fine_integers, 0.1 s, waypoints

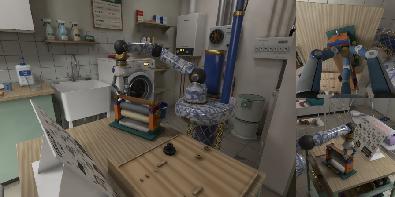R 483 -243 197, 0 -1 -100, -87 50 0, 21, tips 0 -19 147, 16 9 147, -15 10 147. Base. Camera 1005 517 444, -66 -69 -30, -72 69 1
48350,-24340,19733,15667,-27189,76,2077,0,-1888,14697,1576,886,14700,-1503,1026,14748,0,0,0

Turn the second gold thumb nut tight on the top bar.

48390,-24311,19761,4869,-30981,65,363,0,-748,14111,127,117,13866,-118,-75,13809,-9,-38,0
